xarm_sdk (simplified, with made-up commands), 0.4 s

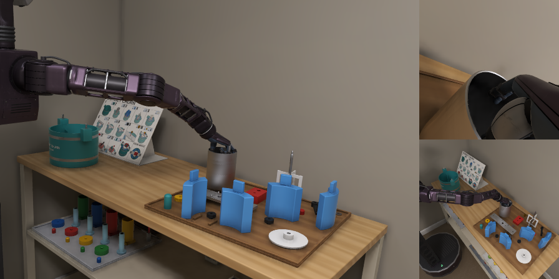R 599 -483 138, 8 -6 -99, 79 -61 10, 76, tips 14 -3 105, 19 87 105, 6 84 106, -8 34 55, -18 33 50. Base. Camera -671 -1212 547, 83 51 -22, 54 -84 7
arm.set_servo_cartesian([598.8, -483.2, 137.7, 174.1, -0.1, 52.2])
arm.set_gripper_position(801)
arm.move_thumb(14.2, -2.9, 105.5)
arm.move_index(19.4, 87.1, 105.0)
arm.move_middle(5.5, 84.2, 106.2)
arm.move_ring(-8.4, 34.2, 55.3)
arm.move_little(-17.7, 32.9, 50.4)
base.move(0.0, 0.0, 0.0)

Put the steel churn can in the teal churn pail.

arm.set_servo_cartesian([589.5, -423.3, 185.0, 174.5, 0.1, 59.8])
arm.set_gripper_position(850)
arm.move_thumb(17.2, -37.9, 86.5)
arm.move_index(20.0, 89.6, 104.4)
arm.move_middle(2.5, 116.7, 93.2)
arm.move_ring(-8.5, 34.4, 55.2)
arm.move_little(-17.5, 32.9, 50.5)
base.move(0.1, -0.1, 0.0)
